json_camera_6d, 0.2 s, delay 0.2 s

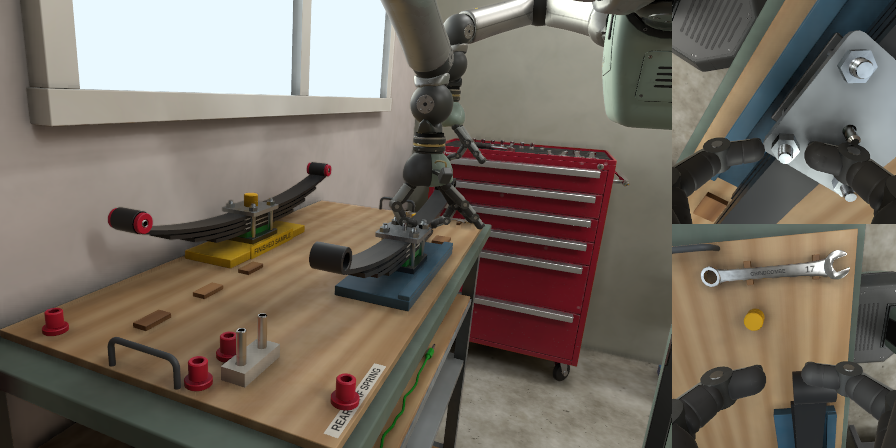R 274 -166 1265, -4 96 26, 91 14 -39, 23, tips 0 -21 128, 23 98 133, 0 20 131, -23 102 129. L 171 7 952, -1 97 26, -99 2 -11, 26, tips 0 23 129, 23 -102 129, 0 -21 131, -23 -103 129. Base. Camera 343, 5 -96 -26
{"right": {"position": [0.274, -0.166, 1.265], "rotation": [0.417, -0.223, 0.881, 0.908, 0.144, -0.393], "gripper": 0.023, "thumb": [0.000, -0.021, 0.128], "index": [0.023, 0.098, 0.133], "middle": [0.000, 0.020, 0.131], "ring": [-0.023, 0.102, 0.129]}, "left": {"position": [0.171, 0.007, 0.952], "rotation": [0.112, 0.259, -0.959, -0.994, 0.017, -0.112], "gripper": 0.026, "thumb": [0.000, 0.023, 0.129], "index": [0.023, -0.102, 0.129], "middle": [0.000, -0.021, 0.131], "ring": [-0.023, -0.103, 0.129]}, "base": [0.000, 0.000, 0.000]}

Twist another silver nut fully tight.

{"right": {"position": [0.273, -0.166, 1.265], "rotation": [0.417, -0.223, 0.881, 0.908, 0.145, -0.393], "gripper": 0.023, "thumb": [0.000, -0.022, 0.129], "index": [0.023, 0.102, 0.129], "middle": [0.000, 0.020, 0.131], "ring": [-0.023, 0.102, 0.130]}, "left": {"position": [0.172, 0.009, 0.951], "rotation": [-0.129, 0.250, -0.960, -0.992, -0.040, 0.122], "gripper": 0.026, "thumb": [0.000, 0.023, 0.130], "index": [0.023, -0.102, 0.129], "middle": [0.000, -0.021, 0.130], "ring": [-0.023, -0.102, 0.130]}, "base": [0.000, 0.000, 0.000]}
